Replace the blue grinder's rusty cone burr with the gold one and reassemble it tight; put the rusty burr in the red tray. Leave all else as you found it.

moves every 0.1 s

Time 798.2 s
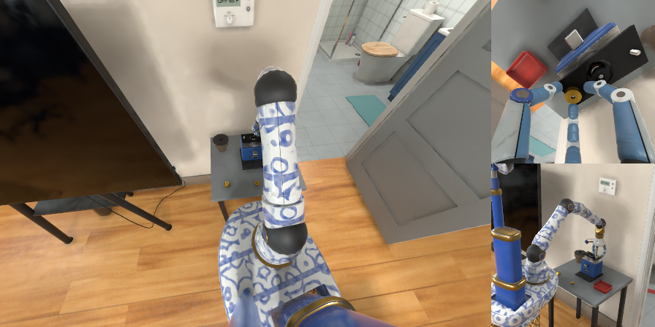C556 R524660404499600500462500592039t500473646i524514647m476514647e517556334

R500500500500557499500
R500500500500557499500
R501499500500557500500
R501500500500557500500
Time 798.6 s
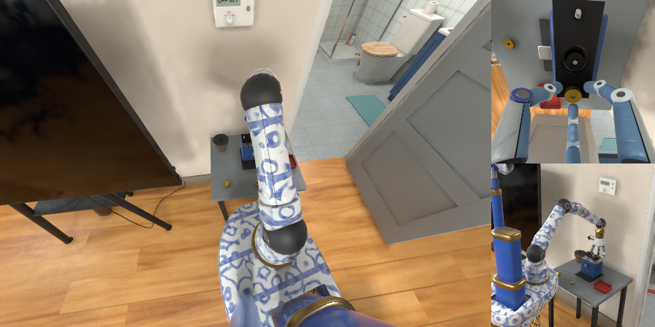C556 R524659404500600500543500590039t500473646i524514647m476514647e509558334

R500500500500556500500
R499500500500556500500
R500500500500557500500
R500500500500557500500
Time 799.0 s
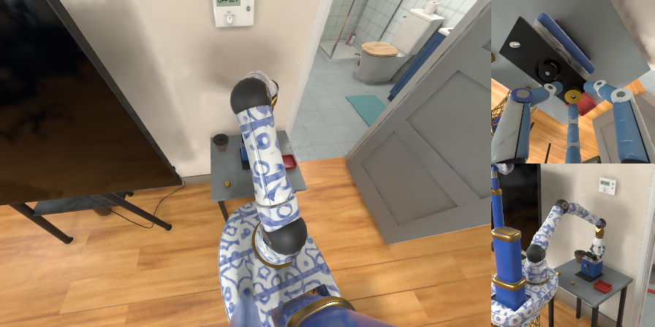C556 R524659404500600500596501529039t500473646i524514647m476514647e504560334

R500500500500557499500
R500500499500557499500
R500500500500557500500e482510501
R500500500500557500500
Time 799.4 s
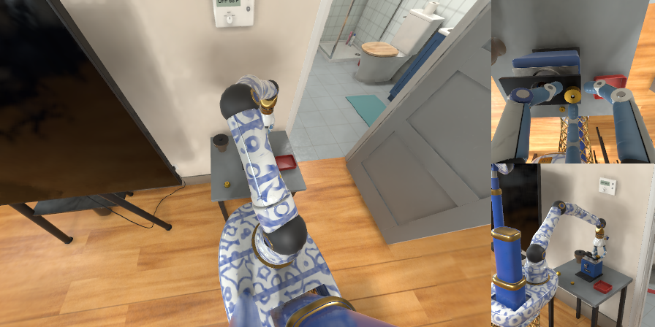C556 R524660404500600500586500448039t500473646i524514647m476514647e497564335

R500500500500556500500
R500500500500557500500
R500500500500557499500
R500500500500556499500t500502500i498499500m502499500
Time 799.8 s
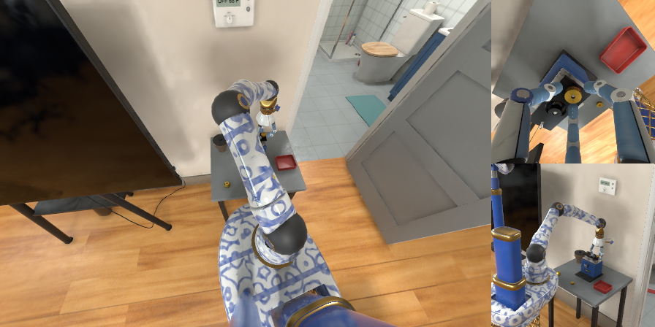C556 R524660404500600500519500402039t500473646i524514647m476514647e491568335

R500500500500556500500t500507500i493496500m507496500
R500500500500554500500i494497500m505497500
R500500500500536500500t500504499i494497498m505497498
R500500500500515500500t500501500i498499500m501499500e495506501
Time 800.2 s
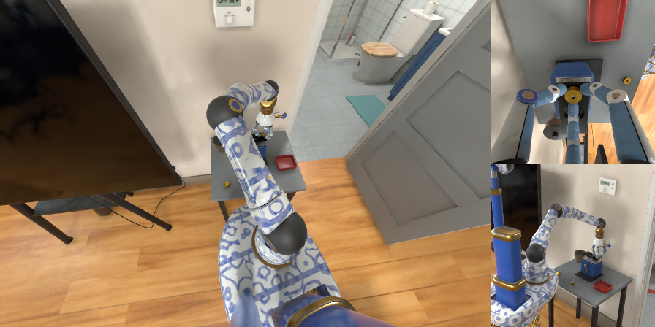C556 R524660404500600500458500409025t500479646i518510646m482510646e487572336

Rt500504500i496498500m504498500
Rm502498501
R500500500500497500500t500504500i501500500m504498500
R500500500500479500500t500502499i495497498m504498498
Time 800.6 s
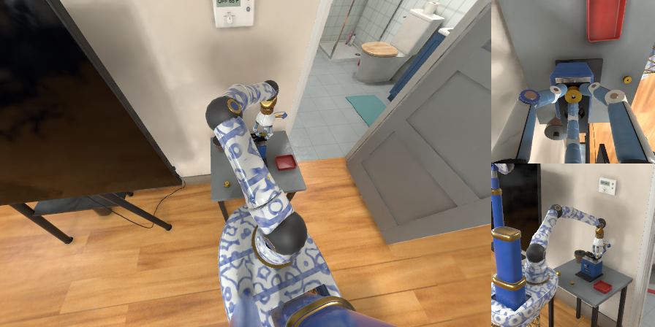C556 R524660404500600500458500409023t500481647i517510647m483510647e486573336

R500500500500457500500t500506497i491494495m509495495
R500500499500445500500t500507496i489493494m510495494
R500500500500443500500t500508496i489493494m511494494
R500499500500443500500t500509496i488493494m512494494
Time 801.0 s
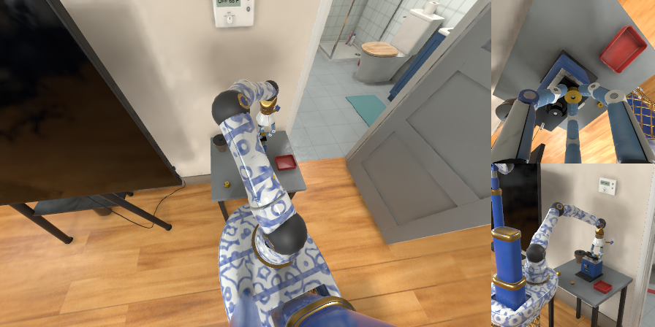C556 R524660404500600500537500407021t500481646i516509646m484509646e491568335

R500499500500443500500t500510496m513494494e511490498
R500499499500443500500
R500499499500443500500
R500499500500443500500
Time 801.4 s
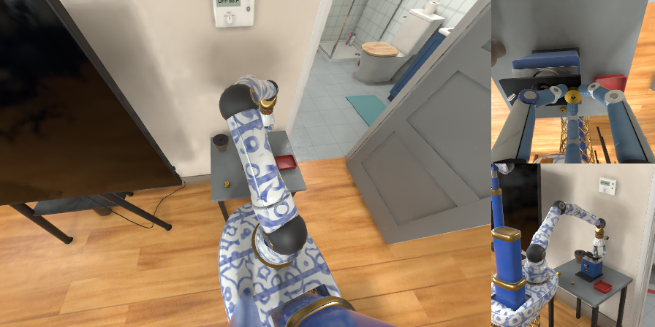C556 R524660404500600500590500456020t500481646i516509646m484509646e496564334

R500499500500443501500
R500499500500443501500
R501500500500443500500
R500500500500443500500e512494499
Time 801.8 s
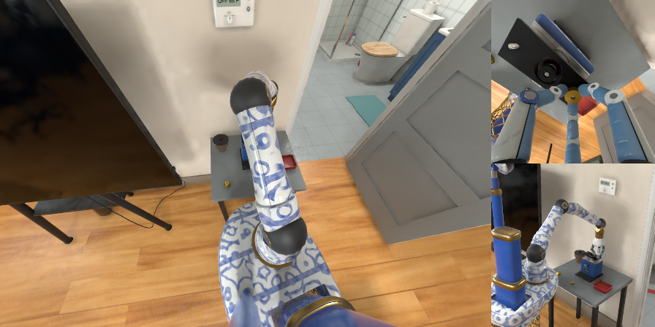C556 R524660404500600500588500547020t500482646i516509646m484509646e503560334

R500499500500443500500
R500499500500443500500
R501500500500443500500
R501500500500443500500
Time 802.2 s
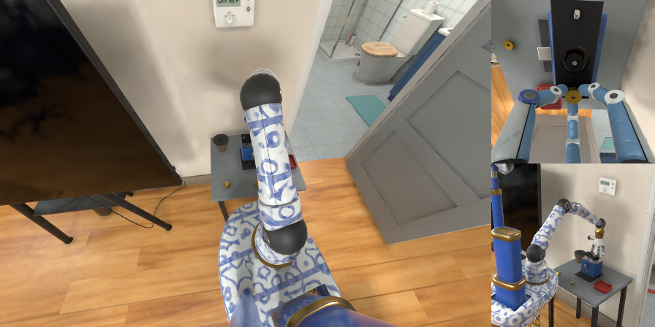C556 R524660404500600500525500597020t500482646i516509646m484509646e509558334

R500499500499443500500
R500500500499443500500
R500500500500443501500m514495493
R500499500500443501500
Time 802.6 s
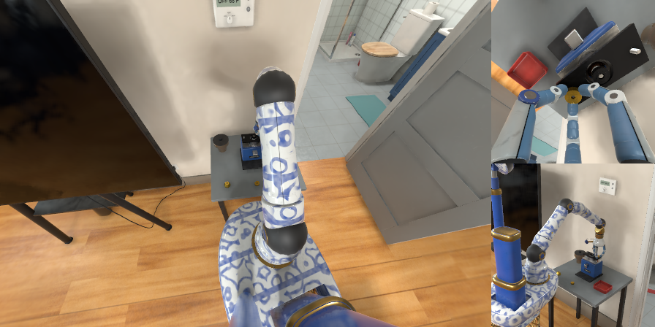C556 R524660404500600500445500584020t500482646i516509646m484509646e516556334

R500500500500443500500
R500500500500443500500e512500500
R500500500500443500500
R500500500500443500500
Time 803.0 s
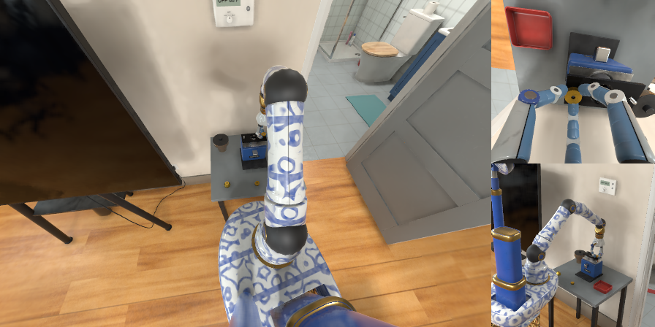C556 R524659404500600500401500515020t500482646i516509646m484509646e522555334

R500500500500443500500
R500500500499443500500
R500500500499443500500
R500500500500443500500
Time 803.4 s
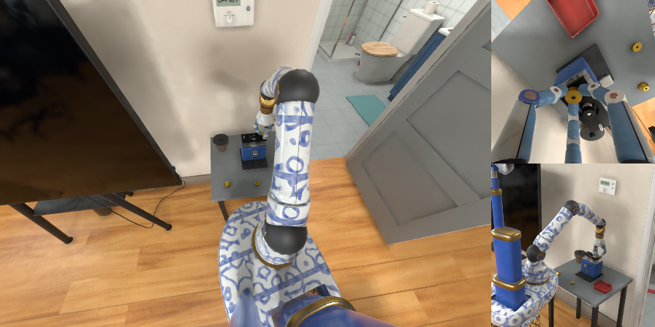C556 R524659404500600500422500437020t500482646i516509646m484509646e529555334

R499500500500443501500t500507496i490495495m510495495
R500500500500443500500t500503499i496498499m504498499
R500500500500446500500t500499500i501500500m499500500
R500500499500464500500i501500500m499501500
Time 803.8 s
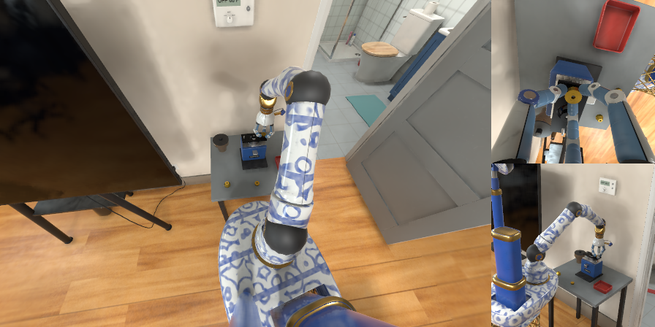C556 R524659404500600500490500401023t500480646i517509646m483509646e535556334

Rt500498500i502500500m499501500
R500500500t500498500i502501500m499502500
Rt500495500i505503500m496503500
R500500500500500500500t500494500i505504500m495503500
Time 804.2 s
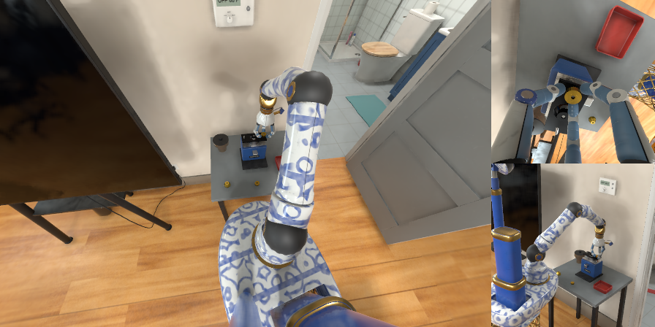C556 R524659404500600500495500400030t500476646i520511646m480512646e536556334

R500500500500502500500
R500500500500521500500i503502500m497502500
R500499500500543500500
R499499500500554500500
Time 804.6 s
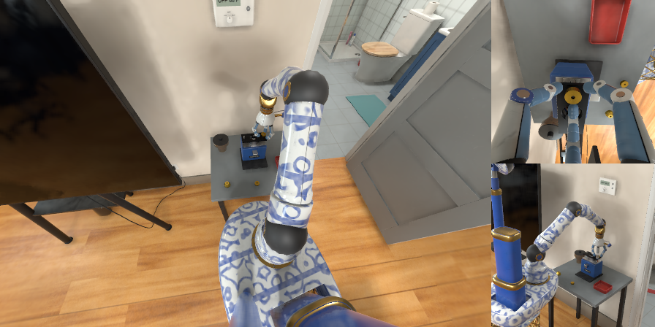C556 R524659404500600500465500406038t500473646i523513646m477514646e534556334

R500500500500557500500
R500500500500557500500
R500500500500557500500
R500500500500557500500
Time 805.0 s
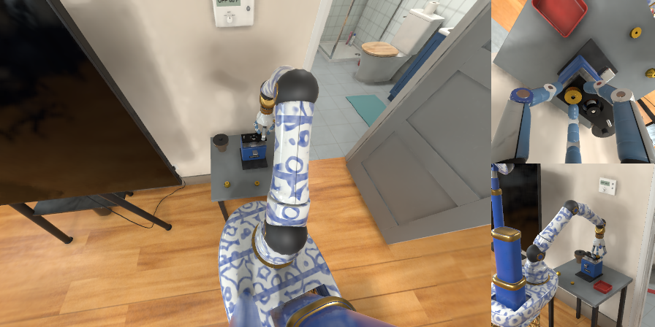C556 R524659404500600500404500472038t500473646i524513646m477514646e528555334

R500499500500557500500
R500499500500557499500
R500500500500557499500
R500500500500557500500
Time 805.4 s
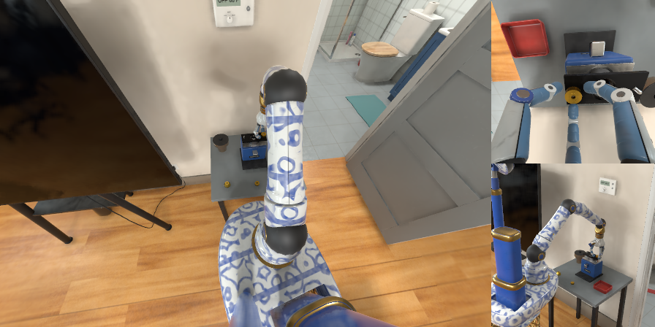C556 R524659404500600500415500553039t500473646i524513646m477514646e522555334

R500500500500556500500
R500500500500557500500
R499500500500557500500
R500500499500557500500e482503500
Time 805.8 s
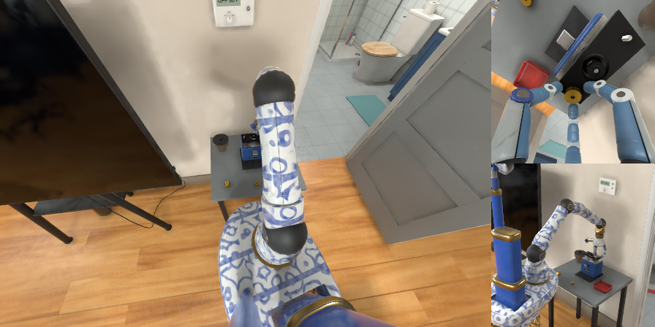C556 R524659404500600500472500596039t500473646i524513646m477514646e516556334

R500500499500557500500
R500500500500557500500
R500500500500556500500
R500500500500556500500
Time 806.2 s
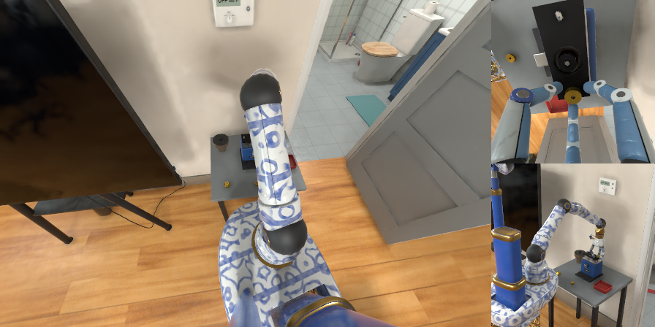C556 R524659404499600500552500586039t500473646i524513646m477514646e509558334

R500500500500557499500
R501499500500557499500
R500500500500557500500
R500500500500557500500
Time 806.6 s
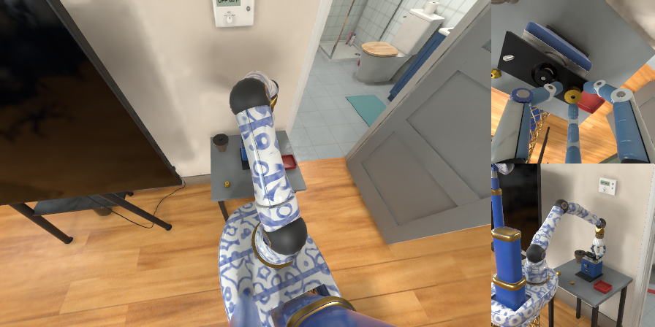C556 R524659404500600500600500509039t500473646i524513646m477514646e503560334

R500500500500557500500
R500500500500557500500e482510501
R500500500500556499500
R499500500500557499500
